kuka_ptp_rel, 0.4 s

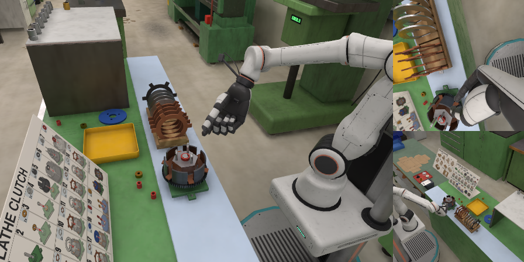R joints 57 -19 129 16 80 46, 431 -195 964, 80 52 -31, -15 -32 -94, 2, tips 22 49 177, 22 83 178, 9 62 105, -14 57 94, -31 55 85. Torso joints 338. Base. Camera 710 506 1498, -27 -77 -59, -95 30 4

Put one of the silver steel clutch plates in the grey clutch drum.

PTP_REL {A1 -9.21, A2 5.56, A3 -19.49, A4 -25.00, A5 5.32, A6 4.39}
GRIP(2.5)
